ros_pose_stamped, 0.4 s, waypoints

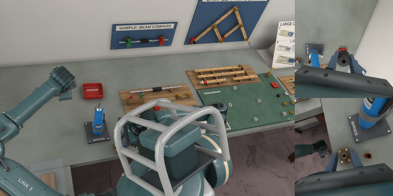R 372 -83 26, 15 48 -86, 95 -30 0, 38. L 558 89 283, 53 -16 -83, 82 -16 55, 33. Base. Camera -164 316 1112, 49 -45 -74, -52 -84 17
right_pose: {position: {x: 0.3716, y: -0.0831, z: 0.0263}, orientation: {x: -0.779, y: -0.570, z: -0.209, w: 0.155}}
right_gripper: {position: 0.0376}
left_pose: {position: {x: 0.5584, y: 0.0886, z: 0.2828}, orientation: {x: 0.743, y: 0.603, z: 0.162, w: 0.240}}
left_gripper: {position: 0.0328}
base: {forward: 0.0000, left: 0.0000, turn_left: 0.000}

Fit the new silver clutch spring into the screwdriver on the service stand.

right_pose: {position: {x: 0.3707, y: -0.0828, z: 0.0268}, orientation: {x: -0.779, y: -0.569, z: -0.208, w: 0.158}}
right_gripper: {position: 0.0012}
left_pose: {position: {x: 0.5581, y: 0.0892, z: 0.2825}, orientation: {x: 0.743, y: 0.605, z: 0.159, w: 0.237}}
left_gripper: {position: 0.0005}
base: {forward: -0.0003, left: -0.0002, turn_left: 0.000}
